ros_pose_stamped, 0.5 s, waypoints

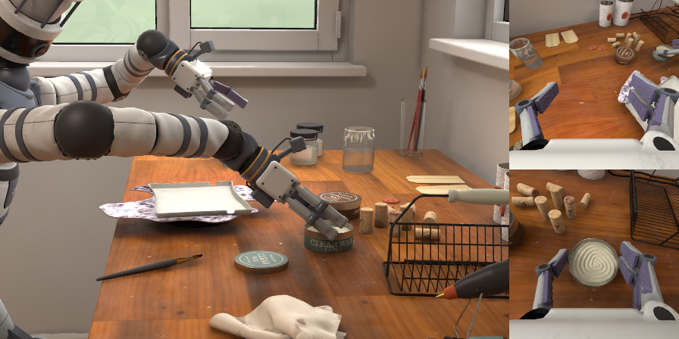R 665 -262 45, 78 -5 -62, 2 -99 11, 83. L 533 146 182, 78 -30 -55, -36 -93 0, 112. Camera 410 -1655 452, 9 97 -22, 100 -9 1
right_pose: {position: {x: 0.6654, y: -0.2618, z: 0.0454}, orientation: {x: 0.899, y: 0.035, z: 0.435, w: 0.045}}
right_gripper: {position: 0.0832}
left_pose: {position: {x: 0.5325, y: 0.1456, z: 0.1818}, orientation: {x: 0.866, y: -0.162, z: 0.464, w: 0.089}}
left_gripper: {position: 0.1117}

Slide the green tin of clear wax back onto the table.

right_pose: {position: {x: 0.6653, y: -0.2618, z: 0.0444}, orientation: {x: 0.901, y: 0.035, z: 0.431, w: 0.045}}
right_gripper: {position: 0.1083}
left_pose: {position: {x: 0.5320, y: 0.1517, z: 0.1838}, orientation: {x: 0.872, y: -0.155, z: 0.458, w: 0.080}}
